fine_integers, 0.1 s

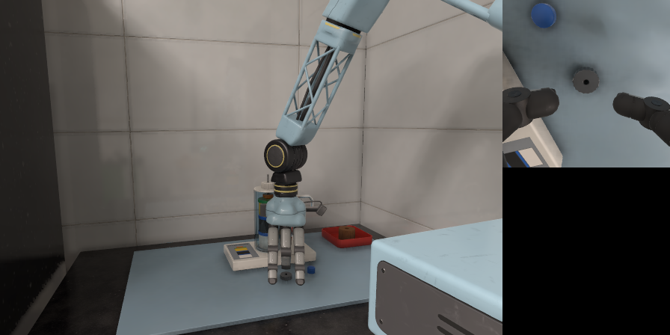R 696 44 59, 0 0 -100, -90 44 0, 50, tips 0 -38 159, 30 125 157, 0 35 161, -30 124 157. Camera -33 414 415, 93 -35 -13, -36 -93 -1
69628,4355,5931,16582,-26657,3,4973,0,-3753,15901,3034,12488,15661,0,3550,16120,-3034,12450,15692

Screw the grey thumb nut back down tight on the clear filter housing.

69529,4275,5515,16601,-26677,28,5007,0,-3741,15907,3034,12563,15680,0,3542,16129,-3034,12457,15685
